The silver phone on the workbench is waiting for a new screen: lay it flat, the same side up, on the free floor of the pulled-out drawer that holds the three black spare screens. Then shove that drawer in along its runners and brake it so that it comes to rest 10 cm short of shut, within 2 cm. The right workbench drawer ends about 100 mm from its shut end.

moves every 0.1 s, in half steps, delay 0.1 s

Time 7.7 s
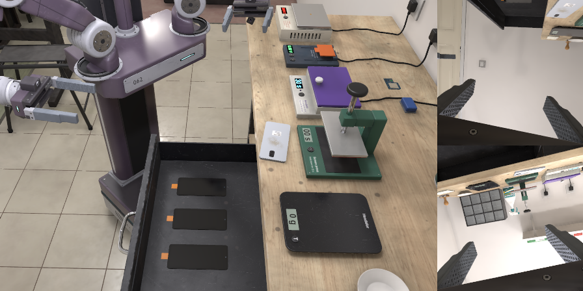C545 R424649433599507489510503599110e380592468 L522642515477507403596487476110e510580576

hold
L506504490500502496500
L515514474498508490500
R502498500 L519518467496514484500
L519518469495518476500
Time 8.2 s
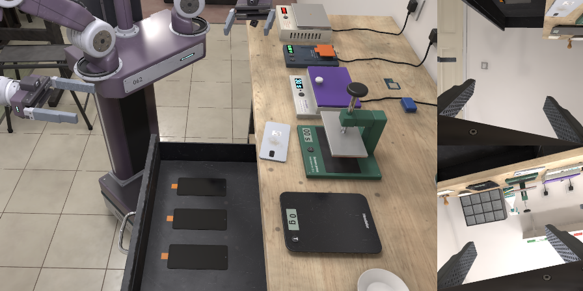C545 R424649433599507489510503599110e380592468 L524643511473508404594482472110e513581575

L517516474495520470500
L513514480495522468500
L509512482495522470500
L506512484495522470500
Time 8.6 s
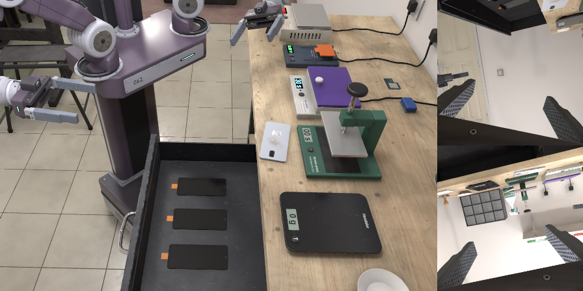C545 R425649433599507489510503599110e380591468 L527647506460511409583462459110e520585570

L506512484495522468500
L508512484493522468500
L508512484495522470500
L510512484495522470500
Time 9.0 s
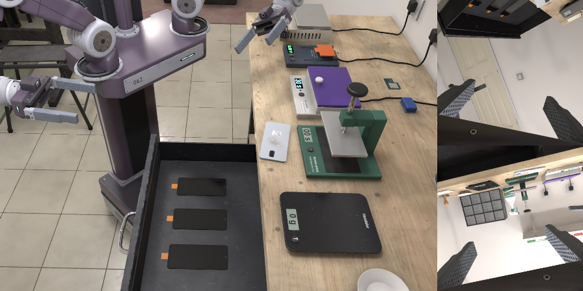C545 R425649433599507489510503599110e380591468 L528649502449517416564443449110e523588566

L510512486495522468500
L508512486493524470497
L508512486495524470500
L510514484495522470496
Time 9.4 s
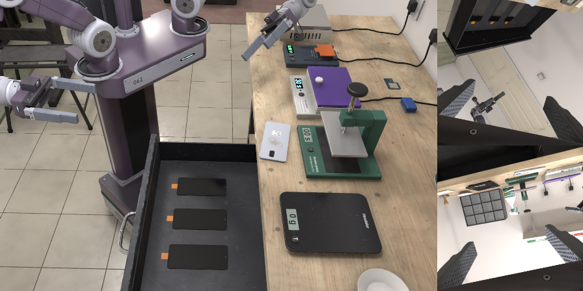C545 R425649433599507489510503599110e380591468 L530652499440527425540429442110e525590561

L510514484493522468500
L510514486493522468500
L510514486495522468500
L510512486495522470500
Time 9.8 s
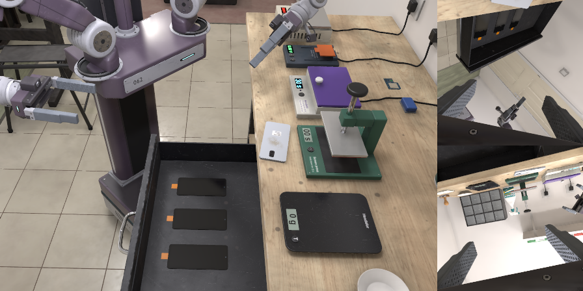C545 R425649433599507489510503599110e380591468 L532655496435538434513420441106e527593557

L512512486495522470500
L512514484495522468496
L512514484493522468500
L512514486493524468500
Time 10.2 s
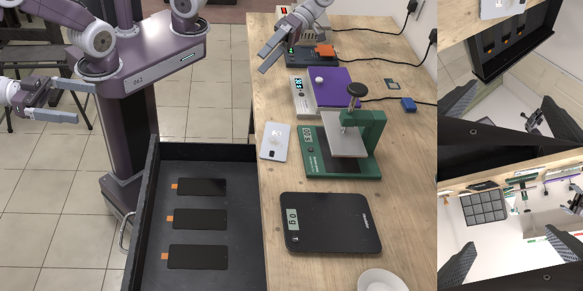C545 R425649433599507489510503599110e380591468 L535658492435551443484418444102e527594552

L512514486495524470500
L514514484495522470500
L514514484495522468500
L514514486493522468497
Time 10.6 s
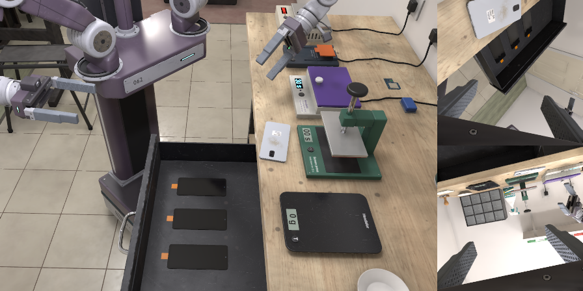C545 R425649433599507489510503599110e380591468 L538661489439563452458423453102e526596548

L514512486493522468500
L514514486495524470500
L514514484495524468500
L514516484495522468497
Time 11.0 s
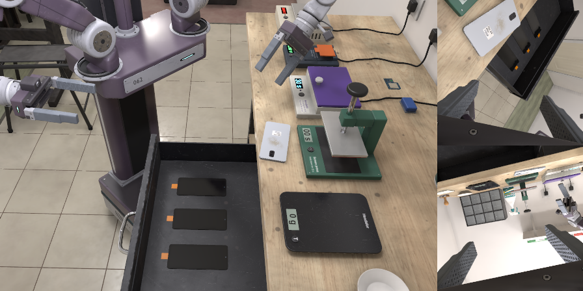C545 R425649433599507489510503599110e380591468 L540664485447574459434433466099e525596545

L514514484495522468500
L514514486495522470500
L512514486493524470500
L514514484493524468500
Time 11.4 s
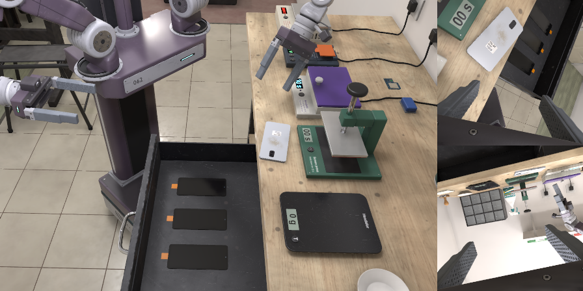C545 R425649433599507489510503599110e380591468 L543668482458583464416449481096e522595542

L514516484495522468500
L512516484495522468496
L512516484495524468500
L512516484493524468495
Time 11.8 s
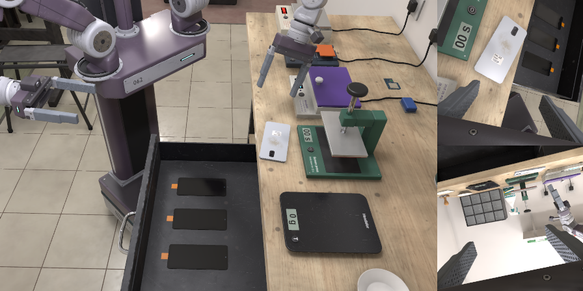C545 R425649433599507489510503599110e380591468 L546671478472590466405469498096e518593540

L515518482493522470500
L515524480495522470500
L511530476495520472500
L507538474497516478500
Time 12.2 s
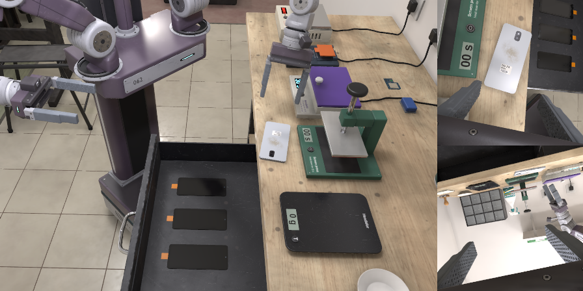C545 R425649433599507489510503599110e380591468 L549676473486593466402491515091e515592538

L505530480496510486500
hold
hold
L500498504
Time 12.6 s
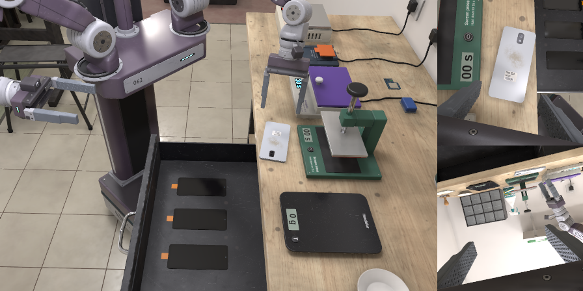C545 R425649433599507489510503599110e380591468 L550681470492593465402500522091e514593535

hold
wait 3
L500498504
hold
hold
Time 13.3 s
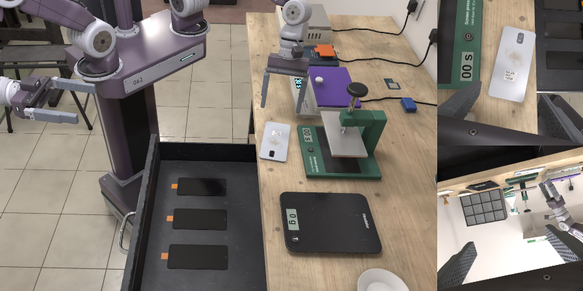C545 R425649433599507489510503599110e380592468 L550681470492593465402500521091e514592536

L500502502
L498518494
L496538484
L495554476
L493560472
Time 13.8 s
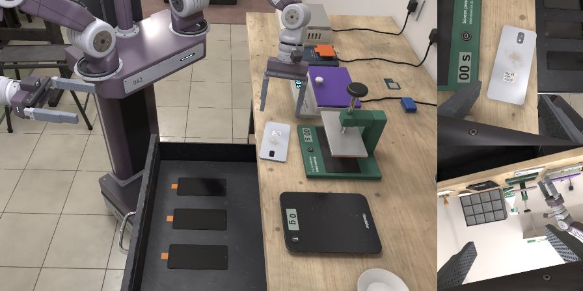C545 R425649433599507489510503599110e380591468 L549685468492593465402500521091e515594534

L495552476
L497536482
L498522492
L498510500
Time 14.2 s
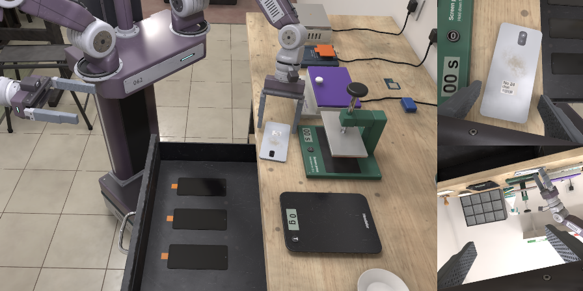C545 R425649433599507489510503599110e380591468 L548696463492593465402500522091e517601528

L500502502
hold
hold
L500500502500500500474
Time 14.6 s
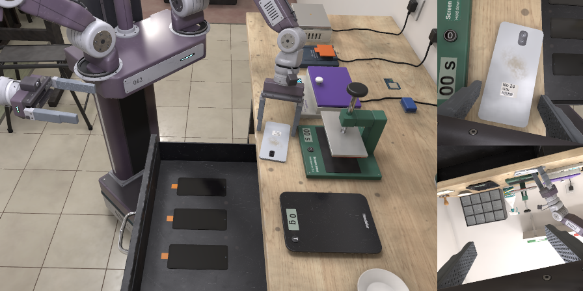C545 R425649433599507489510503599110e380591468 L548697463492593465402500521091e517601528

hold
hold
hold
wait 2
L500482504
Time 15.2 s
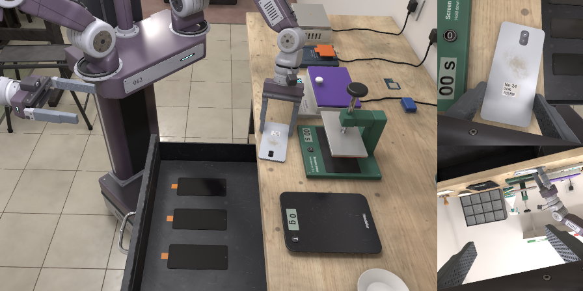C545 R425649433599507489510503599110e380592468 L548697463492593465402500521075e517601528

L500462508
R500498504 L495446518
L491446526
L493464520
